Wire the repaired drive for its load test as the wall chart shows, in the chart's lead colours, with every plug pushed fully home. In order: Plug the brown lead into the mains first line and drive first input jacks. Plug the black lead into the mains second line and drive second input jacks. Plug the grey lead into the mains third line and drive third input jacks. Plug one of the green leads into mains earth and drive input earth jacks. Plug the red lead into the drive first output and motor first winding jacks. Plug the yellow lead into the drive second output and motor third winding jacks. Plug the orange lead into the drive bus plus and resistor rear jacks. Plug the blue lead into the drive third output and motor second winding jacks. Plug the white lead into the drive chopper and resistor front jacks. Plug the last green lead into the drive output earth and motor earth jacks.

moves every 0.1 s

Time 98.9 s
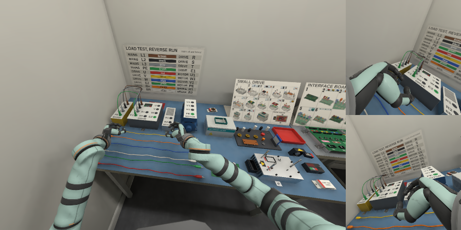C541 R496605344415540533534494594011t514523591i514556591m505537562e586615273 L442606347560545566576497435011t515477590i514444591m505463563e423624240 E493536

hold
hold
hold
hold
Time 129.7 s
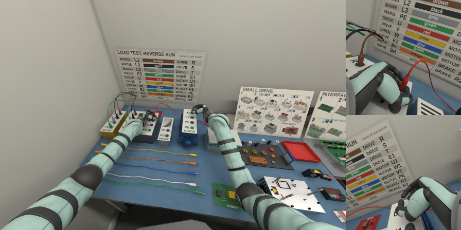C541 R531606387419534548551500586001t514528590i515547592m505536562e569617277 L473627395577541549554501416010t515476590i515445591m505464562e434598284 E493536

Rt500504500i500496499
Rt500504500i500497499
Rt500504500i500498500
Rt500504500
R499499498t500502500i500499500
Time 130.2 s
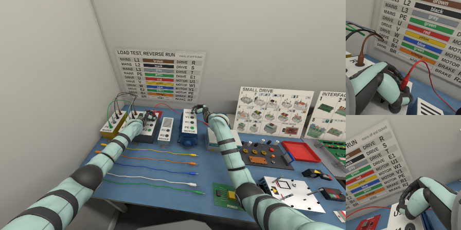C541 R531606387419534548551500586000t514534591i516543592m505536562e569617277 L473627395577541549554501416010t515476590i515445591m505464562e434598284 E493536

R499500498t501502498i501497498m500500498
R500500499i501496498
R500501499m500500497
R500502499t500502499m500500497
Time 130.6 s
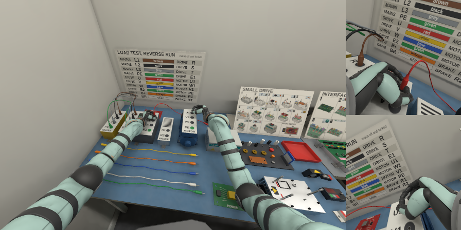C541 R531607387419534548551500586000t515534590i516542592m506536561e569617277 L473627395577541549554501416010t515476590i515445591m505464562e434598284 E493536

R500502499
R500504500m500500498
R500505500
R500505500
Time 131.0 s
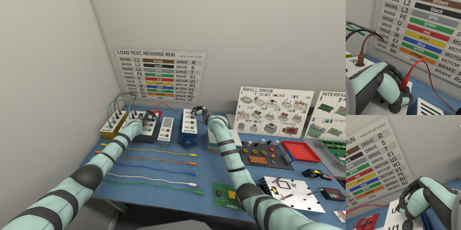C541 R531609387419534548551500586000t514533590i516542592m506536558e569617277 L473627395577541549554501416010t515476590i515445591m505464562e434598284 E493536

R500505500
R500503500
Ri500498499
R500498499
hold
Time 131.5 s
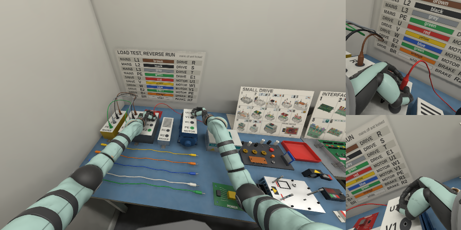C541 R532611388419534548551500586000t514533590i516542592m506536558e570617276 L473627395577541549554501416010t515476590i515445591m505464562e434598284 E493536

Rt500502499
hold
R500497498i501499499
R499492497t500500499i500501499m500500501
R499487497t500499500i500503500m500500502
R499490497t500493500i498510500m500500505
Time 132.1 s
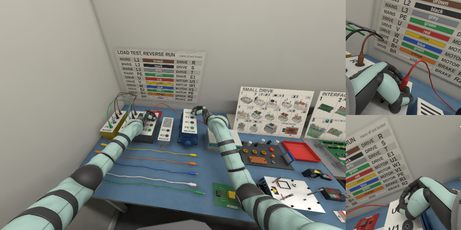C541 R531609387419534548551500586000t514533590i516544591m506536558e569617277 L473627395577541549554501416010t515476590i515445591m505464562e434598284 E493536

Rt500489500i498513500
Rt500491501
Rt500494500
Rt500498500
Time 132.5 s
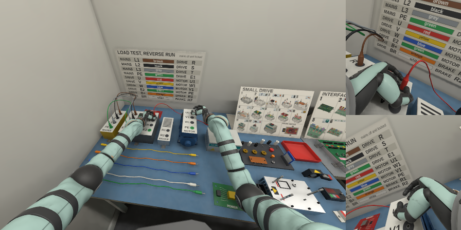C541 R531608387419534548551500586010t514523591i514556591m506536563e569617276 L473627395577541549554501416010t515476590i515445591m505464562e434598284 E493536

Ri500499500
Ri500499500
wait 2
R500496499
R500493499
R499492499
